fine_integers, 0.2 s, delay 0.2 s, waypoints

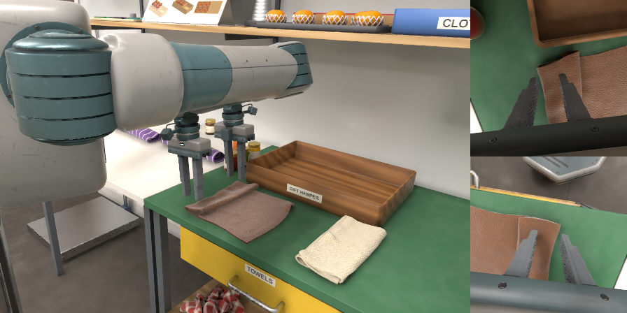R 395 185 54, 3 -9 -100, -36 93 -10, 38. L 574 252 55, 4 -8 -100, 37 -93 9, 36. Base. Camera 41 -682 529, 46 81 -36, 87 -48 3
39513,18500,5385,-5828,30745,-1538,3838,57442,25236,5474,29997,5714,354,3551,0,0,0

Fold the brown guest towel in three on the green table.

39224,19239,1436,-5816,30685,-1533,3838,57124,25942,1535,29880,5686,381,3551,-3,-16,5
